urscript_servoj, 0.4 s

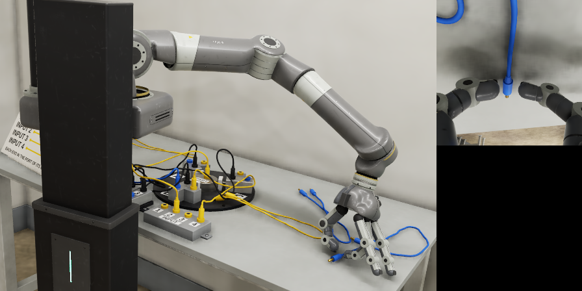R joints 38 89 -61 76 39 77 -6, 165 -570 16, -29 14 -95, -48 -88 2, 22, tips 0 -24 158, 30 124 157, 0 21 160, -30 125 157. Torso joints 880. Base. Camera -1023 -729 636, 88 38 -30, 41 -91 6
servoj([0.6697, 1.5511, -1.0719, 1.3307, 0.6822, 1.3438, -0.1032])
rq_move(217)
set_thumb([0.000, -0.024, 0.158])
set_index([0.030, 0.124, 0.157])
set_middle([0.000, 0.021, 0.160])
set_ring([-0.030, 0.125, 0.157])
set_torso([0.880])
set_base([0.000, 0.000, 0.0000])

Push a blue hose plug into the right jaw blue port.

servoj([0.6744, 1.5713, -1.0606, 1.3159, 0.6992, 1.3238, -0.0915])
rq_move(218)
set_middle([0.000, 0.022, 0.160])
set_base([0.000, 0.000, 0.0003])
